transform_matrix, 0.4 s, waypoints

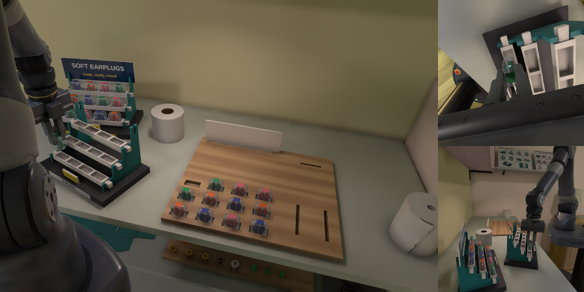R 332 324 852, 1 0 -100, 100 -3 1, 15. Base. Camera -40 -365 1320, 72 39 -58, 50 -86 5
matrix: 0.032 0.999 0.007 0.332 0.999 -0.032 -0.002 0.324 -0.001 0.007 -1.000 0.852; gripper: 0.015
base: 0.000 0.000 0.000

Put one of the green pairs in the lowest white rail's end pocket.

matrix: 0.032 0.999 0.007 0.332 0.999 -0.032 0.005 0.324 0.005 0.006 -1.000 0.834; gripper: 0.013
